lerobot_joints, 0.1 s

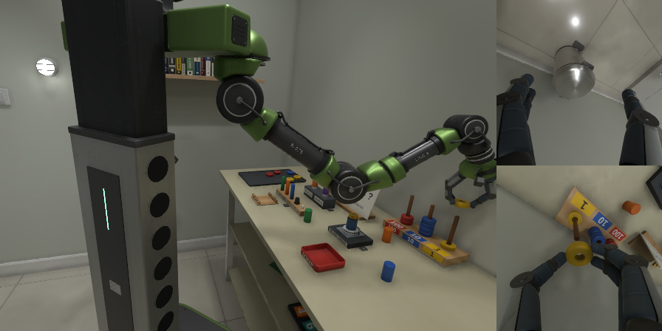R joints 61 49 77 -7 -88 -147, 436 -809 982, 26 6 -96, 0 100 6, 34, tips 0 -27 145, 12 25 146, -12 24 147. L joints 32 29 52 -46 -109 -46, 442 584 644, -15 26 -95, -95 23 21, 126, tips 0 75 145, 12 -74 147, -12 -74 147. Torso joints 506. Base. Camera -537 -591 1292, 84 46 -30, 49 -87 5
{"right_j1.pos": 61.0, "right_j2.pos": 49.1, "right_j3.pos": 77.1, "right_j4.pos": -6.5, "right_j5.pos": -87.7, "right_j6.pos": -147.0, "right_grip.pos": 27, "right_thumb_x.pos": 0.0, "right_thumb_y.pos": -26.5, "right_thumb_z.pos": 145.5, "right_index_x.pos": 11.5, "right_index_y.pos": 24.9, "right_index_z.pos": 146.4, "right_middle_x.pos": -11.5, "right_middle_y.pos": 24.1, "right_middle_z.pos": 146.6, "left_j1.pos": 32.2, "left_j2.pos": 28.8, "left_j3.pos": 51.5, "left_j4.pos": -45.7, "left_j5.pos": -108.9, "left_j6.pos": -46.5, "left_grip.pos": 100, "left_thumb_x.pos": 0.0, "left_thumb_y.pos": 75.2, "left_thumb_z.pos": 145.4, "left_index_x.pos": 11.5, "left_index_y.pos": -74.1, "left_index_z.pos": 146.5, "left_middle_x.pos": -11.5, "left_middle_y.pos": -74.1, "left_middle_z.pos": 146.5, "t1.pos": 506.1, "forward.pos": 0.0, "left.pos": 0.0, "turn_left.pos": 0.0}

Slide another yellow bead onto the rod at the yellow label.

{"right_j1.pos": 60.9, "right_j2.pos": 46.5, "right_j3.pos": 76.5, "right_j4.pos": -6.5, "right_j5.pos": -84.6, "right_j6.pos": -146.6, "right_grip.pos": 15, "right_thumb_x.pos": 0.0, "right_thumb_y.pos": -19.3, "right_thumb_z.pos": 144.0, "right_index_x.pos": 11.5, "right_index_y.pos": 18.8, "right_index_z.pos": 145.1, "right_middle_x.pos": -11.5, "right_middle_y.pos": 18.0, "right_middle_z.pos": 145.3, "left_j1.pos": 32.2, "left_j2.pos": 28.8, "left_j3.pos": 51.5, "left_j4.pos": -45.7, "left_j5.pos": -108.9, "left_j6.pos": -46.5, "left_grip.pos": 100, "left_thumb_x.pos": 0.0, "left_thumb_y.pos": 75.2, "left_thumb_z.pos": 145.4, "left_index_x.pos": 11.5, "left_index_y.pos": -74.1, "left_index_z.pos": 146.5, "left_middle_x.pos": -11.5, "left_middle_y.pos": -74.1, "left_middle_z.pos": 146.5, "t1.pos": 506.1, "forward.pos": 0.0, "left.pos": 0.0, "turn_left.pos": 0.0}
